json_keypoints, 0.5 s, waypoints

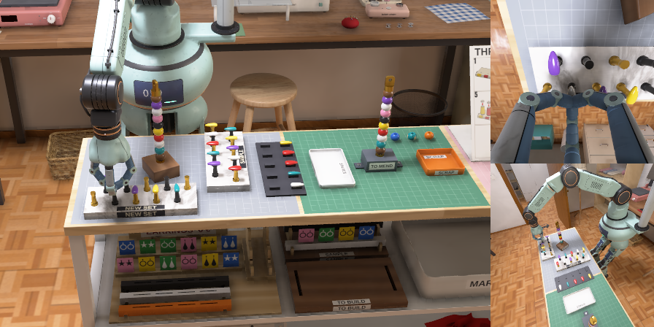R 613 -90 60, -1 0 -100, 50 87 -1, 0, tips 0 -6 131, 5 3 132, -6 3 131. Base. Camera 1926 93 965, -84 8 -54, 8 100 1
{"arm": {"points": [614.0, -89.2, 180.3, 608.0, -98.2, 60.4, 618.0, -80.9, 60.2], "thumb": [0.0, -5.6, 131.3], "index": [5.3, 3.3, 131.6], "middle": [-5.6, 3.2, 131.3]}, "base": [0.0, 0.0, 0.000]}

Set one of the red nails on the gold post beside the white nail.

{"arm": {"points": [617.3, -49.5, 200.3, 600.1, -72.5, 80.5, 632.7, -26.8, 80.2], "thumb": [0.0, -26.0, 133.0], "index": [22.5, 13.2, 132.5], "middle": [-22.6, 13.0, 132.5]}, "base": [-0.5, -0.3, 0.000]}
